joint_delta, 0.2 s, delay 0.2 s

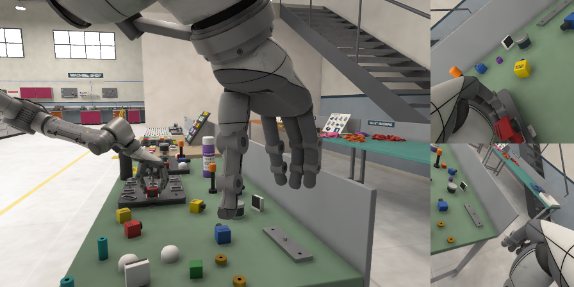R joints 47 91 -58 123 67 -44 36, 589 -391 260, 0 0 -100, 94 34 0, 104, tips 9 -10 133, 25 112 135, 6 113 135, -11 113 131. L joints 32 57 -54 106 32 -52 47, 639 289 56, 0 1 -100, -97 25 0, 28, tips 15 -26 133, 24 -70 135, 6 -70 134, -12 -47 60. Torso joints 762. Base. Camera 420 -620 349, 45 88 -15, 89 -45 -1

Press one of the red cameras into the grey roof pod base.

R498505501505499503503500t500500500i500500500m500500500r500500500 L498505503511499493505485t505457482i498520493m500519492r500501500 B500500500
